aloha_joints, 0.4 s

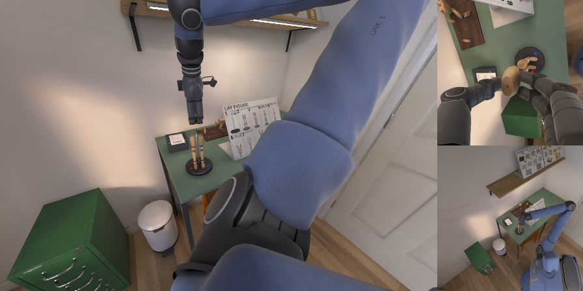R joints 33 141 -13 137 -74 28 2, 354 -611 280, 17 -29 -94, -48 81 -34, 27, tips 0 -25 176, 15 24 178, -15 24 178. Torso joints 562. Base. Head -72 32. Camera 78 -92 499, 27 -80 -53, -95 -31 0
[0.569, 2.467, -0.223, 2.395, -1.285, 0.492, 0.037, 0.17, 0.000, -0.025, 0.176, 0.015, 0.024, 0.178, -0.015, 0.024, 0.178, 0.562, 0.000, 0.000, 0.000, -1.253, 0.558]

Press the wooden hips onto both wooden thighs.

[0.569, 2.475, -0.217, 2.387, -1.287, 0.502, 0.031, 0.07, 0.000, -0.014, 0.172, 0.015, 0.015, 0.175, -0.015, 0.014, 0.175, 0.517, 0.000, 0.000, 0.000, -1.252, 0.558]
